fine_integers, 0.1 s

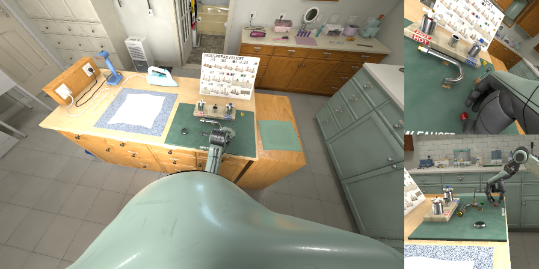R 489 -211 48, 0 0 -100, 72 -70 0, 24, tips 20 34 148, 31 78 150, 8 78 150, -13 48 80. Camera 100 -13 762, 55 -10 -83, -18 -98 0
48930,-21113,4810,28924,12255,-48,2431,1955,3420,14842,3072,7757,15039,848,7763,15007,-1339,4834,7980

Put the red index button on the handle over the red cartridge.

48945,-21124,4568,28922,12250,-46,2465,1970,3406,14844,3076,7760,15037,851,7758,15011,-1343,4854,7909
